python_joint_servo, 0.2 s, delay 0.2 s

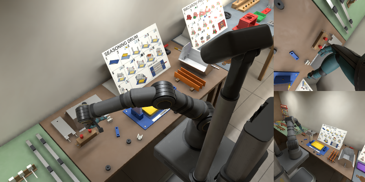R joints -59 41 -11 73 -24 69 -10, 425 295 137, 6 -80 -59, 53 53 -66, 69, tips 13 -2 104, 20 80 105, 5 80 106. Torso joints 519. Base. Camera -234 685 1116, 50 -48 -72, -70 -71 -1
arm.servo_j([-1.022, 0.712, -0.195, 1.278, -0.415, 1.202, -0.181])
arm.gripper.move(0.069)
arm.move_thumb(0.013, -0.002, 0.104)
arm.move_index(0.020, 0.080, 0.105)
arm.move_middle(0.005, 0.080, 0.106)
torso.move(0.519)
base.move(0.000, 0.000, 0.000)

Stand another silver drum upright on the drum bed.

arm.servo_j([-0.718, 0.940, 0.103, 0.887, -0.130, 1.008, -0.748])
arm.move_middle(0.005, 0.081, 0.106)
